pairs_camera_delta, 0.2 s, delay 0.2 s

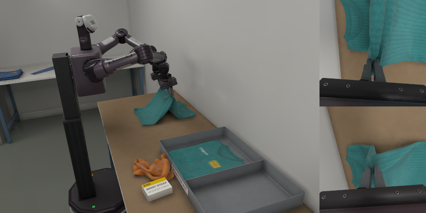R 83 -77 1797, 26 85 45, -91 37 -17, 7. L 16 -158 1984, 26 85 45, -91 37 -17, 5. Base. Camera 1645, -5 -91 -40

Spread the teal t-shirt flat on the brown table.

R: position x=+26 y=-44 z=-9 rotation rx=+1.2 ry=+1.5 rz=-3.3 grip=-1 | L: position x=+26 y=-44 z=-9 rotation rx=+1.4 ry=+1.6 rz=-3.7 grip=-5
